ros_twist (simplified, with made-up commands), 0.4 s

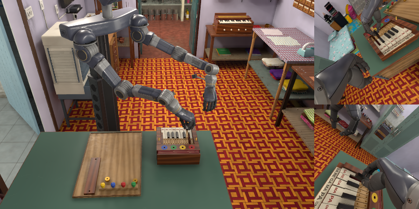R 667 -9 973, 5 3 -100, 82 57 6, 7, tips 15 35 124, 24 56 125, 6 57 125, -10 43 56, -22 42 51. L 647 199 990, -13 5 -99, -64 76 12, 20, tips 15 -29 124, 21 -64 125, 4 -64 126, -12 -65 122, -28 -67 109. Base. Camera 1282 -954 1890, -55 62 -56, 75 67 0

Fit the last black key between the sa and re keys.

right_twist: {linear: {x: 0.017, y: 0.028, z: -0.072}, angular: {x: 0.00, y: 0.00, z: 0.22}}
right_gripper: {position: 0.000}
right_thumb: {thumb_x: 0.000, thumb_y: 0.000, thumb_z: 0.000}
right_index: {index_x: 0.000, index_y: 0.000, index_z: 0.000}
right_middle: {middle_x: 0.000, middle_y: 0.000, middle_z: 0.000}
right_ring: {ring_x: 0.000, ring_y: 0.000, ring_z: 0.000}
right_little: {little_x: 0.000, little_y: 0.000, little_z: 0.000}
left_twist: {linear: {x: 0.001, y: 0.001, z: -0.001}, angular: {x: 0.00, y: 0.00, z: 0.00}}
left_gripper: {position: 0.020}
left_thumb: {thumb_x: 0.000, thumb_y: 0.000, thumb_z: 0.000}
left_index: {index_x: 0.000, index_y: 0.000, index_z: 0.000}
left_middle: {middle_x: 0.000, middle_y: 0.000, middle_z: 0.000}
left_ring: {ring_x: 0.000, ring_y: 0.000, ring_z: 0.000}
left_little: {little_x: 0.000, little_y: 0.000, little_z: 0.000}
cmd_vel: {linear: {x: 0.000, y: 0.000}, angular: {z: 0.000}}
